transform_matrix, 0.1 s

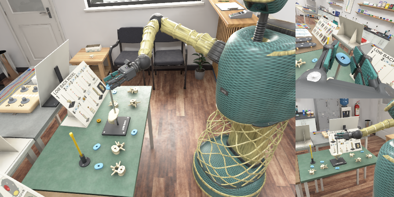R 780 -230 325, 95 25 -18, 25 -97 0, 41. Base. Camera 885 669 860, -26 -76 -60, -92 38 -8
matrix: 0.175 0.251 0.952 0.780 0.041 -0.968 0.248 -0.230 0.984 -0.005 -0.180 0.325; gripper: 0.041
base: 0.000 0.000 0.000

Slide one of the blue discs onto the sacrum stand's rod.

matrix: 0.175 0.251 0.952 0.780 0.040 -0.968 0.248 -0.229 0.984 -0.006 -0.180 0.307; gripper: 0.036
